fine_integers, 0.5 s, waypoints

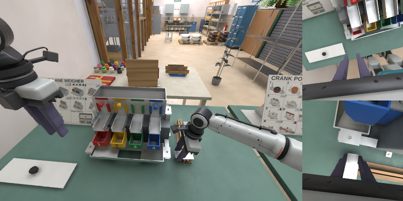R 473 -58 819, -3 18 -98, 98 18 1, 38. L 320 335 1093, 0 0 -100, 0 -100 0, 28. Base. Head 11 37. Camera 155 17 1375, 78 15 -60, 19 -98 0
47286,-5849,81944,-19235,-23047,-1814,3802,32012,33524,109294,-31403,-54,-58,2769,0,0,0,1941,6475

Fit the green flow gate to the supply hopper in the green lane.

47280,-5854,84087,-19211,-23004,-1715,3018,32010,33524,109295,-31404,-54,-59,3069,0,4,1,1935,6475
